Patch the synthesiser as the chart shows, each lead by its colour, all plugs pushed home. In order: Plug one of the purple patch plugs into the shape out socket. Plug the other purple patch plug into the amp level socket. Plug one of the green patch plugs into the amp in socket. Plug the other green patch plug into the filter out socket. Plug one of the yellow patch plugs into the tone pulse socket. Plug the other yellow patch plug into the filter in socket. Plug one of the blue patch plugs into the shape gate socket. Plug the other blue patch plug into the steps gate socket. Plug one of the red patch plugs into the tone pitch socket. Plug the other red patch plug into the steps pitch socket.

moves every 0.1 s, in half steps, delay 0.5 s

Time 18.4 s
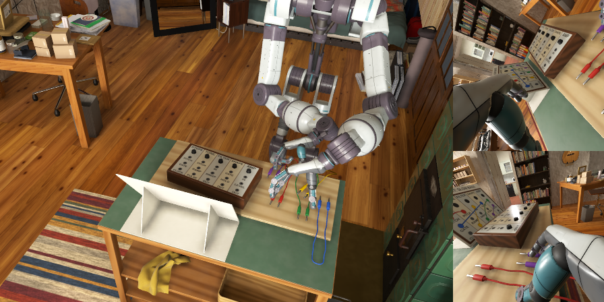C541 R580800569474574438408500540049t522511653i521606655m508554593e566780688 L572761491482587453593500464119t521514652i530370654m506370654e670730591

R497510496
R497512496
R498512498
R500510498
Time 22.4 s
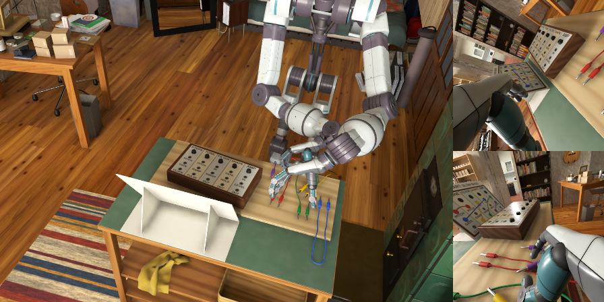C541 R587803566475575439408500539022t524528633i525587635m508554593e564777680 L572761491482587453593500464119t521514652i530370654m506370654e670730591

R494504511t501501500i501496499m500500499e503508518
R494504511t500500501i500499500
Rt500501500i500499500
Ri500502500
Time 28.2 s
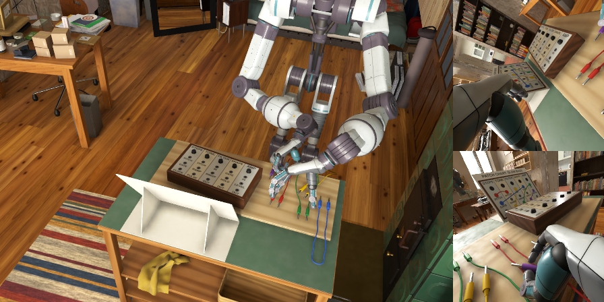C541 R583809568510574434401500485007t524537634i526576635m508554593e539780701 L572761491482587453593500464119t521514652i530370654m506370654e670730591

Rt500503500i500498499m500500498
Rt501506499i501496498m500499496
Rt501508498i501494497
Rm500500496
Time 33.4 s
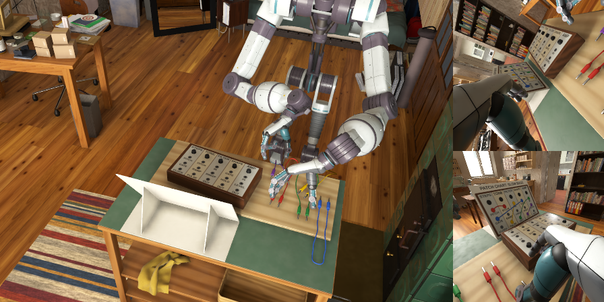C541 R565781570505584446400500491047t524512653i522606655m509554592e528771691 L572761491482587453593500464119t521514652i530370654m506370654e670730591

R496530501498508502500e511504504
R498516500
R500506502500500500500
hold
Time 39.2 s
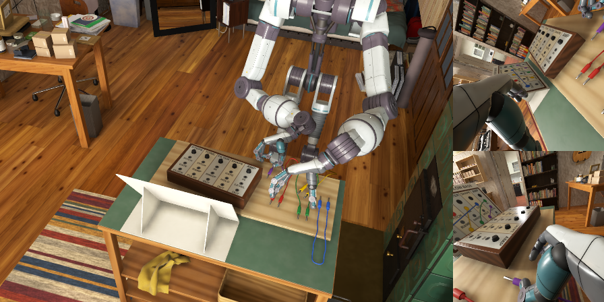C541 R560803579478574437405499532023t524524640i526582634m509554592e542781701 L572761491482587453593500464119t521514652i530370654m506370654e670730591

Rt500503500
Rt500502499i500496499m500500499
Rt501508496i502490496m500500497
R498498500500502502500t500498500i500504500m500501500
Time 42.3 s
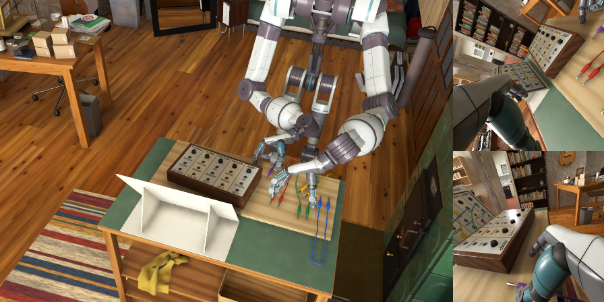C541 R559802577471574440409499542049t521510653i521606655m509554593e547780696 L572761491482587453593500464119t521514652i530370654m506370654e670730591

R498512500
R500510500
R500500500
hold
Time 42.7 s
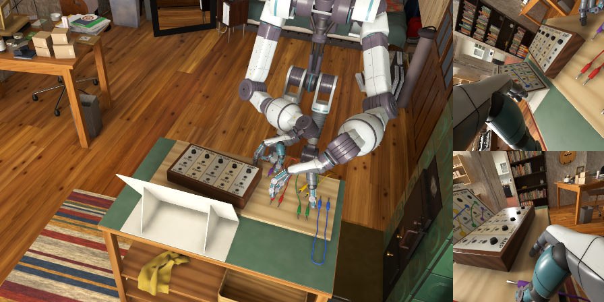C541 R558804577472574439409500542049t521510653i521606655m509554593e547781696 L572761491482587453593500464119t521514652i530370654m506370654e670730591

hold
hold
hold
hold
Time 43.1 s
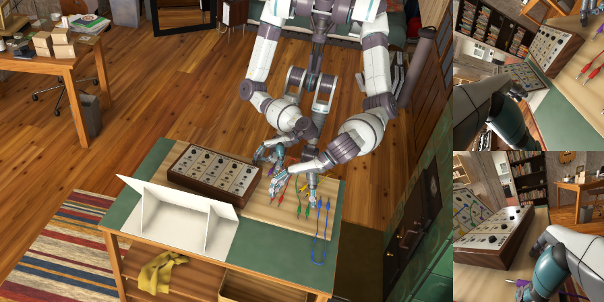C541 R558805577472574439409500542049t522510653i522606655m509554593e548781697 L572761491482587453593500464119t521514652i530370654m506370654e670730591

R498498500
R494496503
R489498506
R483500507
R481500509
R479500510
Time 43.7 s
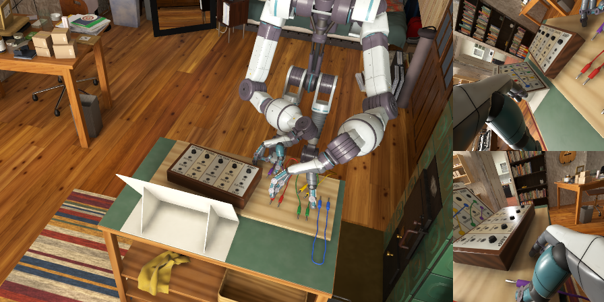C541 R558805577472574439409500542049t522510653i521606655m509554593e548781697 L572761491482587453593500464119t521514652i530370654m506370654e670730591

R481502509
R483502507t498502500
R489504504t497503500
Rt496504500
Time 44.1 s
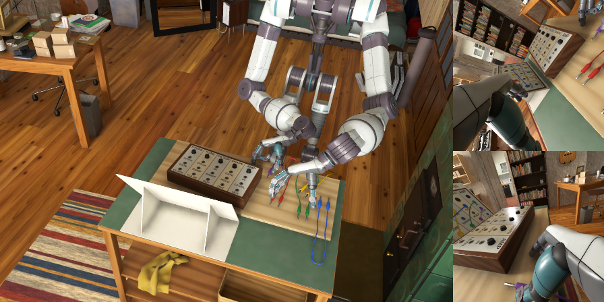C541 R556805578472574439409500542049t522510653i521606655m509554593e546781698 L572761491482587453593500464119t521514652i530370654m506370654e670730591

Rt496505500
Rt495505500
Rt495506500
Rt494506500
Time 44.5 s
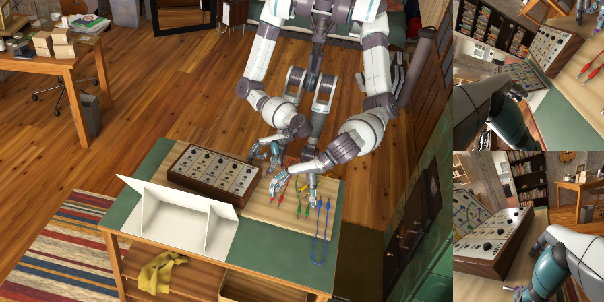C541 R553804580472574439409501542052t524508653i521606655m509554593e544781701 L572761491482587453593500464119t521514652i530370654m506370654e670730591

hold
Rt493505499
R498504498t497503499i500498498
R500498500t498504495i501494493
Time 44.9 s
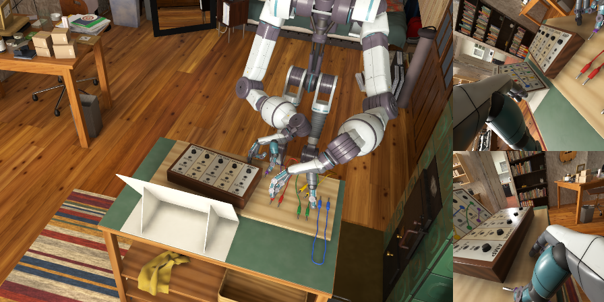C541 R552804580473574439409501542051t524509653i521606655m509554593e544781701 L572761491482587453593500464119t521514652i530370654m506370654e670730591

R504494501t499508488i501492487
R508492501t500511482i502491484
R512492500t501508485i502492488e502496489
R514496502500500502500t501507492i502491494
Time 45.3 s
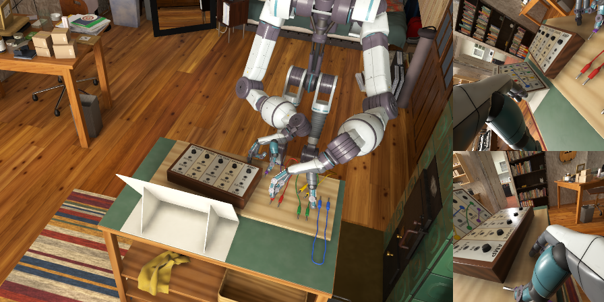C541 R552804580473574439409502542048t524511653i521606655m509554593e543781701 L572761491482587453593500464119t521514652i530370654m506370654e670730591

R512500502t500507497i501490498
R512502502t500508499i501494499
R512502502t500507500i500495500
R515502504t500502500i500497500
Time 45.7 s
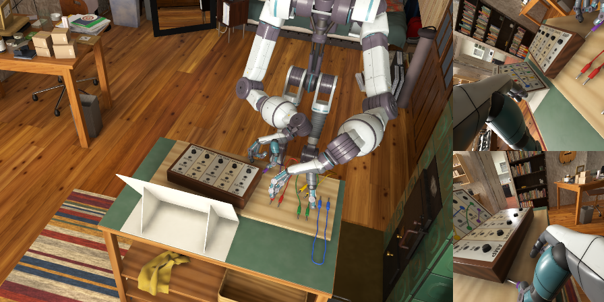C541 R553803580472574439409501542033t523521641i523595641m509554593e544782701 L572761491482587453593500464119t521514652i530370654m506370654e670730591

R513504504502502502500
R512502502t500501500
R512502500500500500500t500499500
R512506502t501502499i501496499m500500499
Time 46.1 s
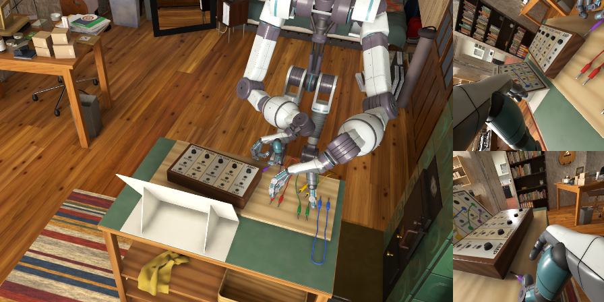C541 R556802580471574439409500542019t524530633i525584635m509554593e545781700 L572761491482587453593500464119t521514652i530370654m506370654e670730591

R511506502t500501500i500500501m499500500
Ri500499500
Rt500501500i499502500m500500501
Rt500501500i500501500
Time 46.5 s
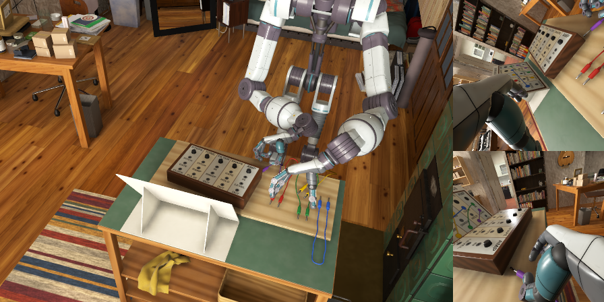C541 R558803581470575440410499543014t524533633i526581635m509554593e547782699 L572761491482587453593500464119t521514652i530370654m506370654e670730591

hold
hold
hold
hold
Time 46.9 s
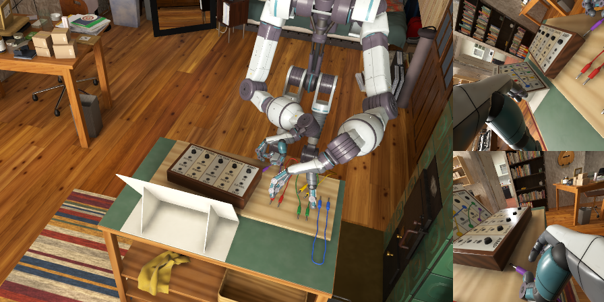C541 R560804581471574440410499543012t524534633i526580636m508554593e549782700 L572761491482587453593500464119t521514652i530370654m506370654e670730591

R502498500500508500500
R506496499500518500500e544504484
R510496496500528500500e578508481
R513498496500534500500e602508481
R514500498498532500500e607504484
R512502498498528502500e599500487
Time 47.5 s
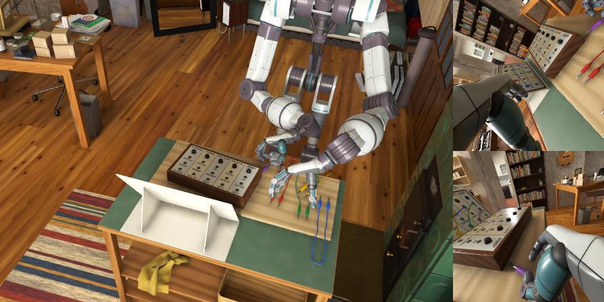C541 R560804581471575440410499543012t524535633i526581635m508554593e549782700 L572761491482587453593500464119t521514652i530370654m506370654e670730591

R506504501500522502500e575496489
R504504501500516500500
Re524496496
hold
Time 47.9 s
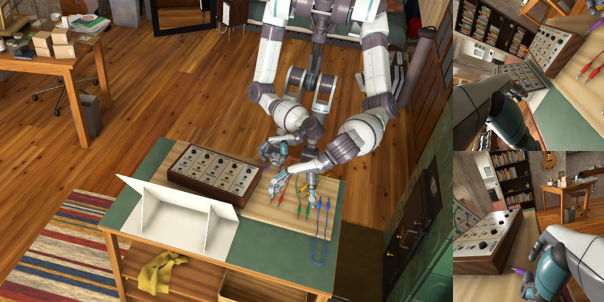C541 R561803581461575446419500558012t524535633i526581635m508554593e563783696 L572761491482587453593500464119t521514652i530370654m506370654e670730591

hold
hold
R500502500
R497504496
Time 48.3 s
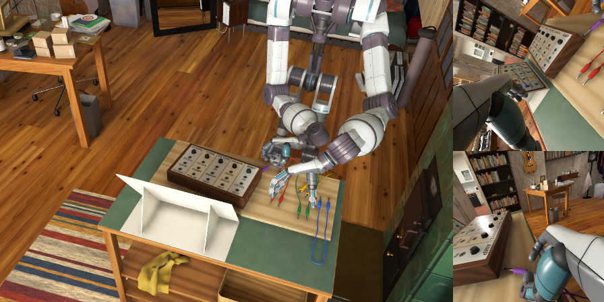C541 R563803581453574453429500571012t524535633i526581635m508554593e578783693 L572761491482587453593500464119t521514652i530370654m506370654e670730591

R495506495e491500493
R493506493e484498490
R493506493e484498490
R492504491e487496492
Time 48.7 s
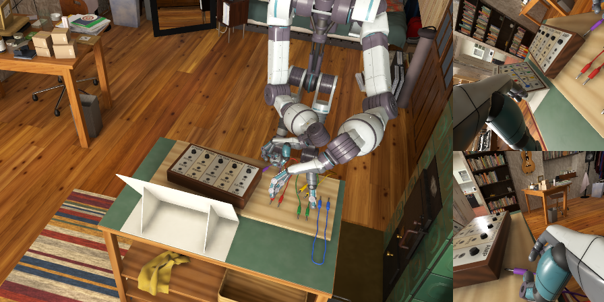C541 R563803581452574453430500571012t524535633i526581635m508554593e580783693 L572761491482587453593500464119t521514652i530370654m506370654e670730591

R493508493e488498492
R493508493e487498492
R493506493e487498492
R493504493e487496492
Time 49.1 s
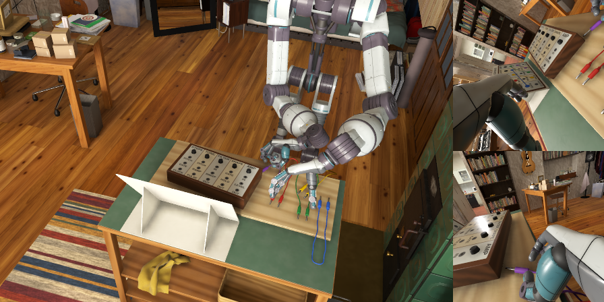C541 R562805580452574453430500571012t524535633i526581635m508554593e578783692 L572761491482587453593500464119t521514652i530370654m506370654e670730591

R495506493e489496494
R495508495e489496494
R495510495e487498494
R495510495e487498494
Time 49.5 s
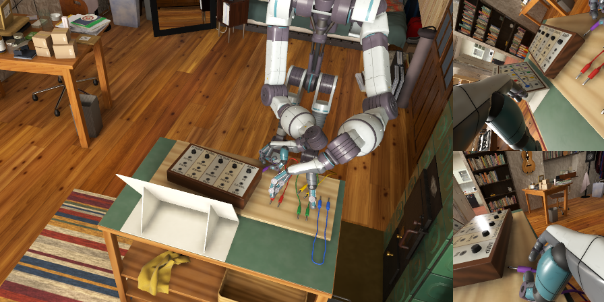C541 R560806578452574453430499571012t524535633i526581635m508554593e575782690 L572761491482587453593500464119t521514652i530370654m506370654e670730591

R495510497e487498494
R497510496e487496496
R498512498e489498496
R498512500e489498498
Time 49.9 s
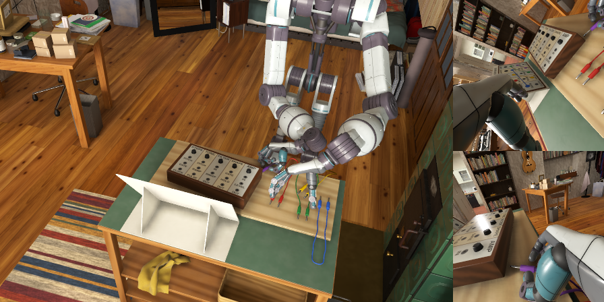C541 R559808577452574453430500571012t524535633i526581635m508554593e573781689 L572761491482587453593500464119t521514652i530370654m506370654e670730591

R500500500e502500502 L500500500
hold
hold
hold
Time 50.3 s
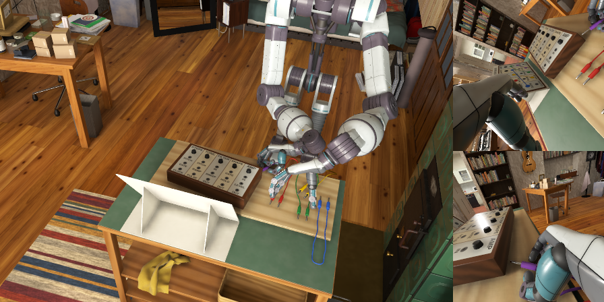C541 R558810576452574453430500571012t524535633i526581635m508554593e570781688 L572761491482587453593500464119t521514652i530370654m506370654e670730591

hold
Rm500501500
hold
hold
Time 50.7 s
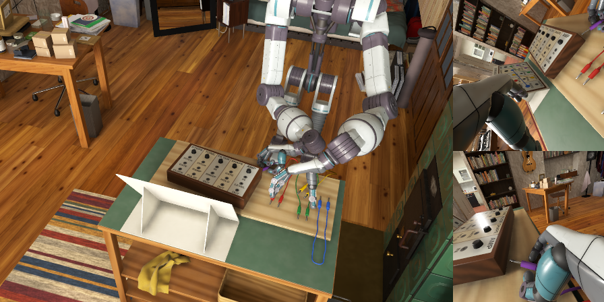C541 R558810576452574453430500571012t524535633i526581635m508554593e570780688 L572761491482587453593500464119t521514652i530370654m506370654e670730591

hold
Rt500502500i500498500
R498500500t500505500i500495500m500499500
hold
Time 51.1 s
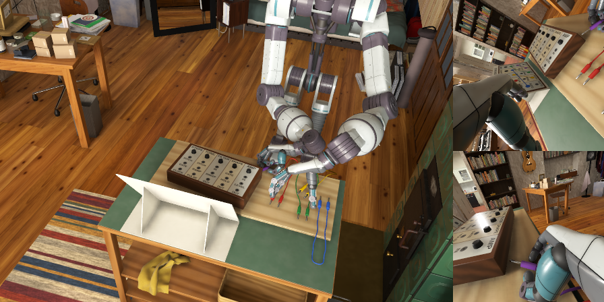C541 R558810576452574453430500571012t524535633i526581635m509555593e570780688 L572761491482587453593500464119t521514652i530370654m506370654e670729591

Ri501495500
Ri501495500
Rt500502500i501495500
Rt500503500i500495500
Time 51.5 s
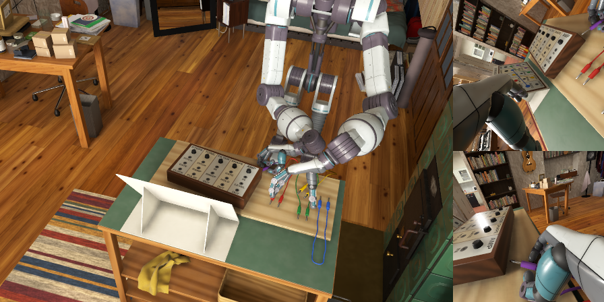C541 R558810576452574453430500571011t524536633i526580635m509555593e570780687 L572761491482587453593500464119t521514652i530370654m506370654e670729591

Rt500501500i500499500
Rt500502499i500497499
Rt501505498i501494497m500500497
Rt501507497i502492496m500499496
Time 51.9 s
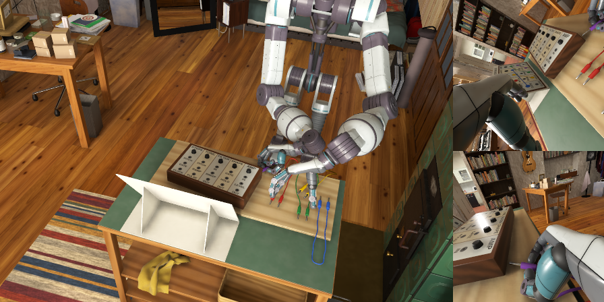C541 R558810576452574453430500571003t524540633i527573636m509554593e570780688 L572761491482587453593500464119t521514652i530370654m506370654e670729591

Rt501508497m500500496
Rm500500496
Rm500500496
Rm500500496
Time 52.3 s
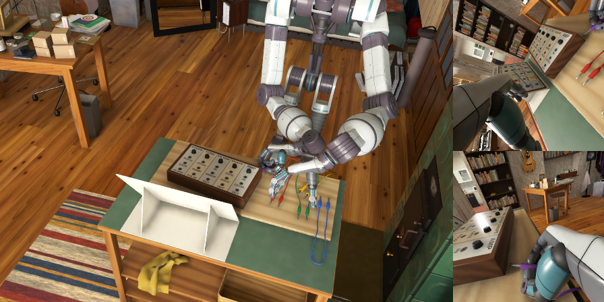C541 R558810576452574453430500571001t524541633i527571636m509554592e570780688 L572761491482587453593500464119t521514652i530370654m506370654e670729591

Rm500500496
hold
Rm500500496
hold
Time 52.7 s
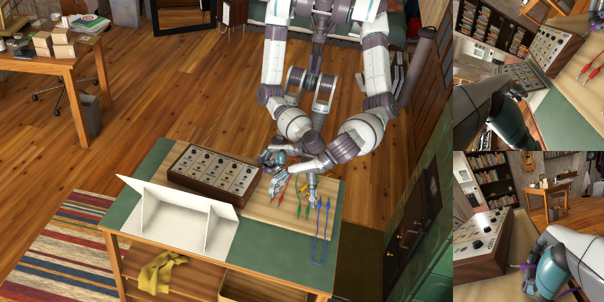C541 R558810576452574453430500571000t524542633i528570635m509554587e570780688 L572761491482587453593500464119t521514652i530370654m506370654e670729591

R500498500t501508496i501492496m500501498
R500478500t502515493i502486492e515502504
R498452498t503520490i503481489m500501500e531504505
R495420495500498500500e541502501
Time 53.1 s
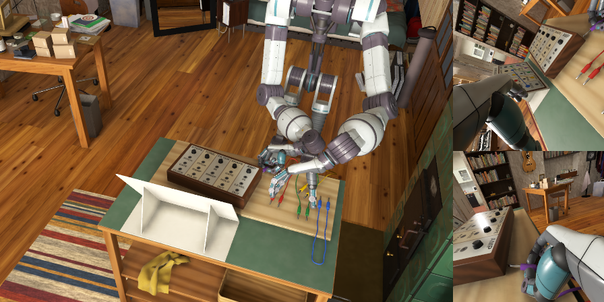C541 R558810576452574453430500571000t524542633i528570635m509554582e570780688 L572761491482587453593500464119t521514652i530370654m506370654e670729591

R488398490502494498500t503521489i503481488m500501499e537496494
R481388483511478492500e506494487
R472394480518462489500e471492483
R468412479524454486500e448490480
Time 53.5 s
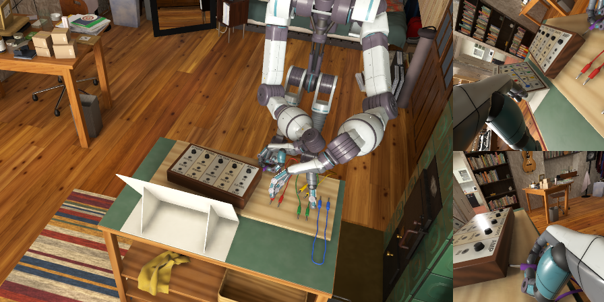C541 R558807576452574453430500571000t524542633i528569635m509555580e571781688 L572761491482587453593500464119t521514652i530370654m506370654e670730591

R467426475526450485500
R469442475527450489500
R472454476527450491500
R472458476529450493500
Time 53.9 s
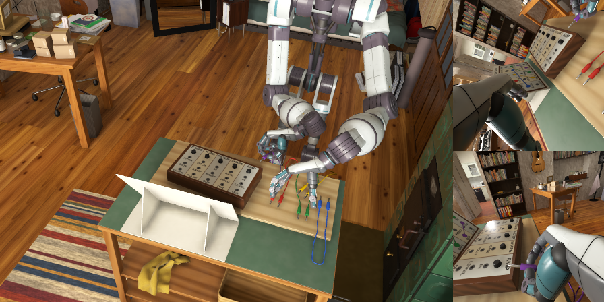C541 R555785573462579452422500563000t523543633i528569635m509556579e577780687 L572761491482587453593500464119t521514652i530370654m506370654e670729591

R470462477530450495500
R472468476530450499500
R471472474531450501500
R473474474529450503500
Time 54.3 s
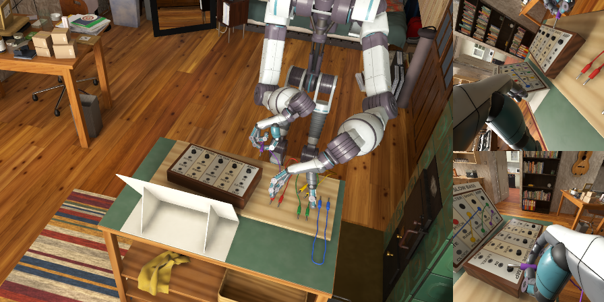C541 R550772569486590460405499531000t523543633i528569635m509556579e565777682 L572761491482587453593500464119t521514652i530370654m506370654e670729591

R473478474529450505500
R473482474528450509500
R473482474526450512500
R474486476527450514500
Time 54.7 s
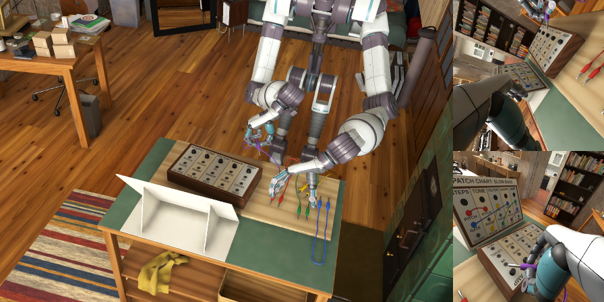C541 R544765564500598479400499494000t523543633i528569635m509556579e552771675 L572761491482587453593500464119t521514652i530370654m506370654e670729591

R473490474525450516500
R473492474521450519500
R474494476520450521500
R476496476518450523500
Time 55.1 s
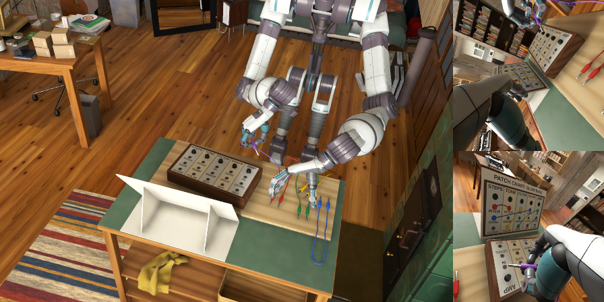C541 R539760560498600501409499458000t523543633i528569635m509556579e540763668 L572761491482587453593500464119t521514652i530370654m506370654e670729591

R474498476516452526500
R476502476515452526500
R475504474511450527500e447474511
R474506476509450527500
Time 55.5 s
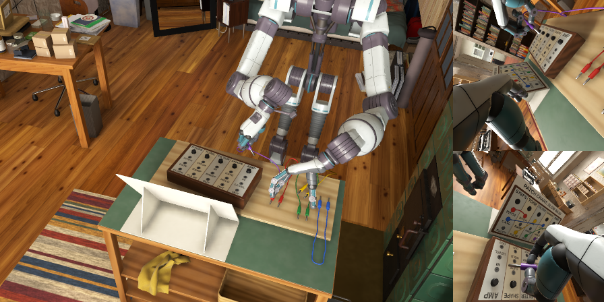C541 R532758555482597516431499428000t523543633i528569635m509556579e529755664 L572761491482587453593500464119t521514652i530370654m506370654e670729591

R474508476507450529500
R474512476503450530500
R474516476499450529500
R474520476497450529500
